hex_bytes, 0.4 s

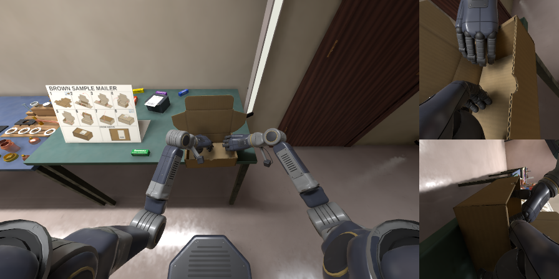R 116 570 457, -14 77 63, -98 0 -22, 30, tips 15 25 124, 21 69 125, 4 69 125, -13 70 121, -28 72 109. L -33 584 423, -8 99 13, -78 2 -63, 63, tips 13 -7 124, 21 -84 125, 4 -85 125, -13 -86 122, -28 -88 109. Base. Head 0 49. Camera 1382, 0 75 66, 100 0 0

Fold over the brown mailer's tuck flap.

7597B862C6D5A9D90F65D8007D080980283E80080085980180084980180C8557F87FA7F480A8008008005B78008008008008008008008008008008008008008008008057FF7FF800800
